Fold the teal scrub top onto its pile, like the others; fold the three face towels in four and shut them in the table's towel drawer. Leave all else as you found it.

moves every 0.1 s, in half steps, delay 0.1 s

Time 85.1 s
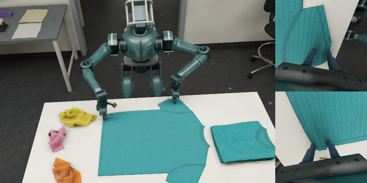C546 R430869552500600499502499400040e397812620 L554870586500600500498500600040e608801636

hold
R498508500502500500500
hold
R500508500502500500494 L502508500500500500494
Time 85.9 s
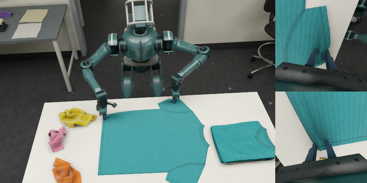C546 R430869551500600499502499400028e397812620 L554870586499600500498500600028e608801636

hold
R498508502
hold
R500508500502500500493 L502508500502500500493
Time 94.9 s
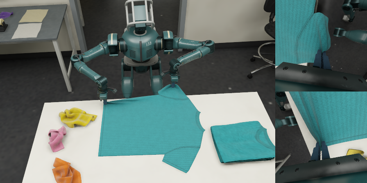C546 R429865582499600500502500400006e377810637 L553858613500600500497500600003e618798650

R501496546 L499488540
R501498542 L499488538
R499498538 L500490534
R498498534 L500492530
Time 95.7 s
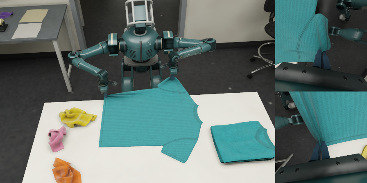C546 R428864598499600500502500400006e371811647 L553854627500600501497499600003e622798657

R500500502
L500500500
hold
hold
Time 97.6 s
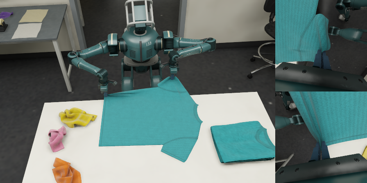C546 R428863598500600501502501400006e371811647 L553852627500600501497499600003e622798657

R499488492504500500500e507488490 L500478476504502500500e491482489
R501486490504500500500 L500474472504502500500
R501484490504500500500 L500468468504500500500
R501484488506498500500 L500466464504500500500
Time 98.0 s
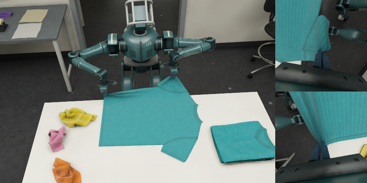C546 R428860597500600503502503400006e372809645 L553847622500600504498496600003e620795654

R499482488506500498500 L500466464506500500500
R501482488506500498500 L500468466506500500500
R501482488 L500468466504500500500
R501482486504500500500 L500468464504500500500
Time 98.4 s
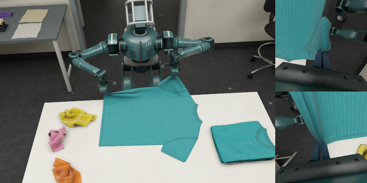C546 R428857594500600508503508400006e374808643 L553840614500600508498492600003e617792650

R501484486506500500500 L501470462506500500500
R501486484508500501500 L501474460508500499500
R499488482508500501500 L501478458508500499500
R499488480508500501500 L501480458506500500500e476484476
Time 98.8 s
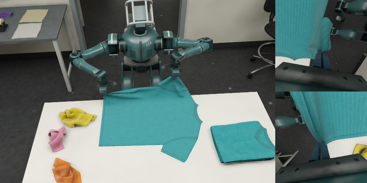C546 R429853591500599512503512401006e376806639 L553834606500599513498487599003e613789645

R499490480508500501500 L501482458506500500500
R501490480508500501500 L501480456508500501500
R501490480508500501500 L501482456508500501500
R499490482508500501500 L501482456508500501500
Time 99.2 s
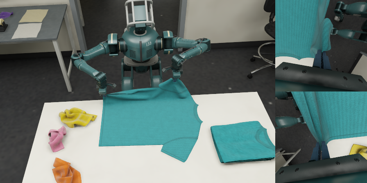C546 R429851587500598518503518402006e380805635 L553829597499598518498482598003e607787640

R499490482506500500500 L501482460506500500500
R499490484506500500500 L500484464506500500500
R501492486506500500500 L500486470506500498500
R501492488e513486489 L500488474e473482486
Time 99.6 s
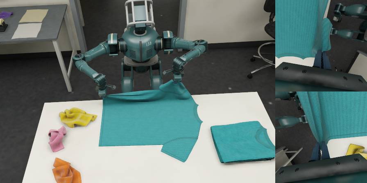C546 R429849583500597523503523403006e384805631 L554826588499597523498477597003e601786634

R501494490504500500500e511480493 L500490478504500500500e476478492
R499494492e508484495 L501490484e480482493
Re504492498 L501496490
R500500498
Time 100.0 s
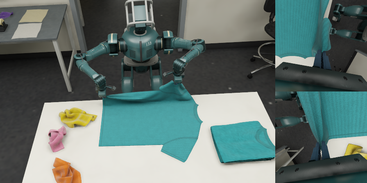C546 R429848581500597526502526403006e386802629 L554824584499597526498474597003e596782632

hold
R500500500
hold
hold
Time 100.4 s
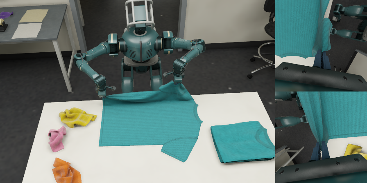C546 R429848581500597525502525403006e386801629 L554824584499597525498475597003e596782632

hold
hold
R500502500e500498500 Le500496498
Re500494500 Le500492498
Re498490500 L500502500e502488498
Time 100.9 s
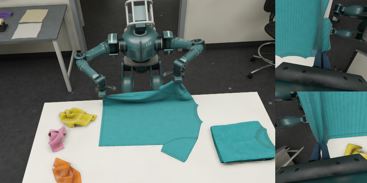C546 R429848581500597525502525403006e386801629 L554824584499597525498475597003e596782632

Re498488500 Le504486498
Re498482500 Le506482496
Re498480500 Le506480496
Re498478500 Le506478496
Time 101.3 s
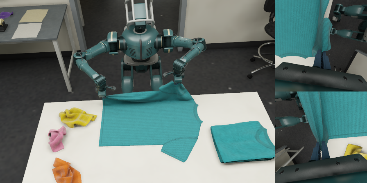C546 R429848581500597525502525403006e386798629 L554824584499597525498475597003e596779631

Re498476500 L500502500e504476496
Re498474500 Le504474496
R500502502e500474500 Le504476496
Re500476500 Le504478496
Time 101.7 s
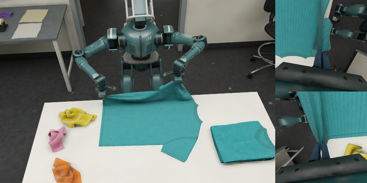C546 R429848581500597525502525403006e386793629 L554824584499597525498475597003e598774631

Re500478498 Le504478496
Re500478498 Le502476496
R500498500e502478498 Le502476496
Re502478498 Le502478496
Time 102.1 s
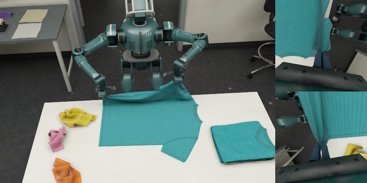C546 R429848581500597526502526403006e386788629 L554824584499597525498475597003e599769630

Re502476498 L500498500e502478496
Re502482498 Le500482496
Re502488498 Le500488496
R498498500
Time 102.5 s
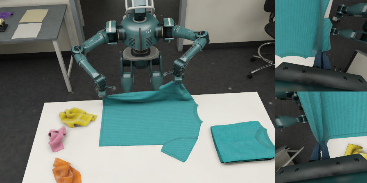C546 R429848581500597526502526403006e386784628 L554824584499597525498475597003e599764630

R500498500
hold
R500498500
hold
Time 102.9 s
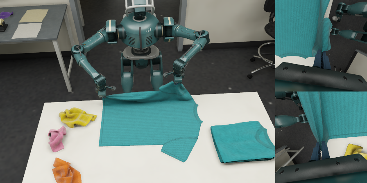C546 R429848581500597526502526403006e386783628 L554824584499597525498475597003e599764629

hold
hold
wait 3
R500500504 L500500502
R500500506 L500500506 B502500500
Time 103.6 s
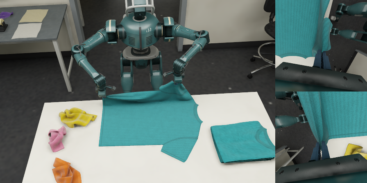C546 R429848581500597525502525403006e386783628 L554824584499597525498475597003e599764629

R499500510 L499498510 B505500500
R499500512 L499498512 B507500500
R499500516502500500500 L499500514502500500500 B508500500
R499498520 L501500520 B510500501
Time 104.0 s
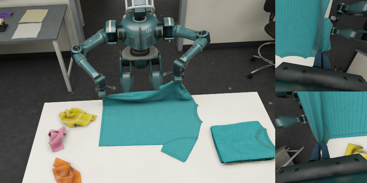C546 R429848581500597525502525403006e385783628 L554824584499597525498475597003e600764629

R500500524 L500500522 B511500501
R500500524 L498500524 B512500500
R498500528 L498498526 B513500500
R498498530 L498498528 B514500501
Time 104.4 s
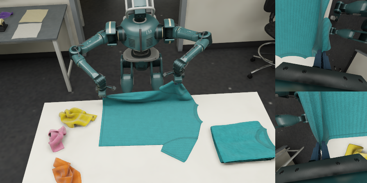C546 R429848582500597526502526403006e382783626 L554824584499597526498474597003e603764627

R500500530 L500500530 B515500501
R500500532 L500500532e513494515 B516500500
R498500534 L498500532e511490515 B517500500
R497500536 L498500534e513496515 B517500501
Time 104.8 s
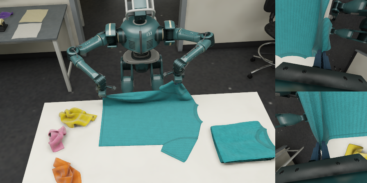C546 R429848582500597526503526403006e379783623 L554824584499597526498474597003e606763624

R500500534 L498500534 B517500501
R500498534 L500500534500502500500 B517500501
R498498534 L498500532 B517500500
R499500534 L498498532 B516500500
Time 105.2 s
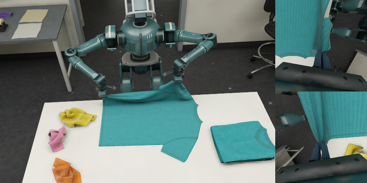C546 R429848581499597526503526403006e376783620 L554824585499597525498475597003e610763620

R499500534 L500498532 B516500500
R500500532 L500500530502500500500 B515500501
R498500528 L500500528 B514500501
R498500526 L498500526 B513500501
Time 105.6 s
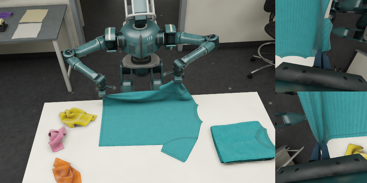C546 R429848582499597526503526403006e373783617 L554824584499597526498474597003e613764616

R498498526500502500500 L498500524 B512500500
R500498522 L498500522 B511500500
R501500518 L498500520 B510500500
R499500516 L499498516 B508500501
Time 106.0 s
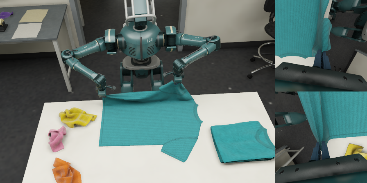C546 R429848582500597526502526403006e371783615 L553824584499597526498474597003e615764614

R499500514 L501500512 B506500501
R499500510 L501500508 B504500500
R500500506 L500500506 B503500500
R500500502 Le500494502
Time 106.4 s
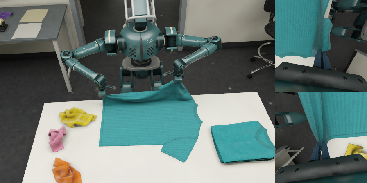C546 R429848582500597526502526403006e371783614 L554824584499597526498474597003e616764612

hold
hold
hold
hold
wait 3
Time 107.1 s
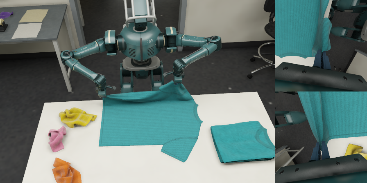C546 R429848581500597526503526403006e370784614 L554824584499597526498474597003e616764612

hold
E500506
E500526
E500549
E500562
E500551
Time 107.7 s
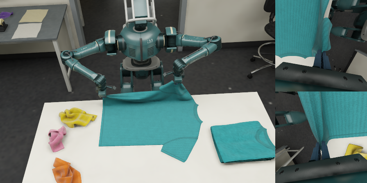C546 R429848581500597526503526403006e370784614 L554824584499597526498474597003e616764612

hold
hold
hold
hold
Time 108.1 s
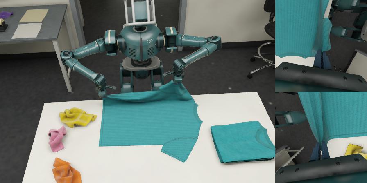C546 R429848581500597526503526403006e370784614 L554824584499597526498474597003e616764612

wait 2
R500502500502500500500 L500504496502500500500
R500502498504500500500 L501508490504500500500
R500504496506500500500 L501512484506500500500
R500504494506500500500 L500514480506500500500
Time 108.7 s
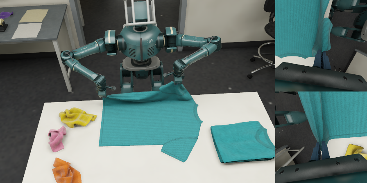C546 R429848581500596527502527404006e371784613 L554825584499596527498473596003e615764611

R500506494506500500500 L500516478506500500500
R500508494508500501500 L500518476508500501500
R498508494510500501500 L502522472508500499500
R501508492510500501500 L502526468510500499500
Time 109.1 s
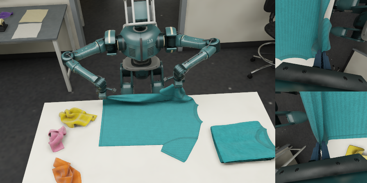C546 R429849580499595532502532405006e372784610 L554828579499595532498468595003e613765607

R501508490510500499500 L501526466510500501500
R501508490510500499500 L501526466510500501500
R501508492510500501500 L501524466510500501500
R501508492512500501500 L501524466510500501500
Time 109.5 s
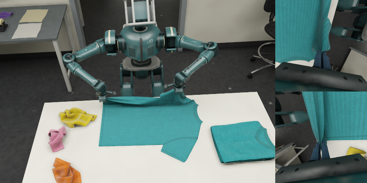C546 R429851578500592539503539408006e375785607 L554833572499592539498461592003e608768601

R501508492512500501500 L501524466510500499500e468508469
R499510492510500501500 L500526468510500499500
R498512494510500501500 L500528470510500501500
R500512496510500501500 L502532472510500501500
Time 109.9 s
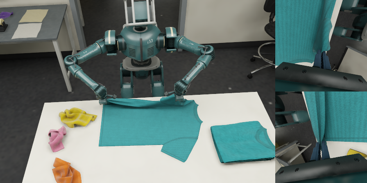C546 R429853577499589546502546411006e378787603 L554838565499589546498454589003e602771595

R500512498510500501500 L502534472508500501500
R500514498510500501500 L500534474508500501500
R500514498510500499500 L500534474508500499500
R500514498510500499500 L500534474508500499500
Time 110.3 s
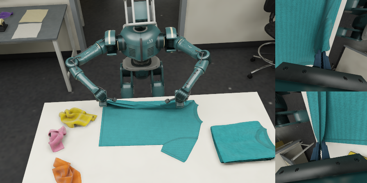C546 R429855576498585553502553415006e380789600 L554845559498586552498448586003e596776590

R498512498510500501500 L500534474508500501500
R500512498510500501500 L500532474508500501500
R500512498508500501500 L500530476506500500500
R500512498508500501500 L502528478506500500500
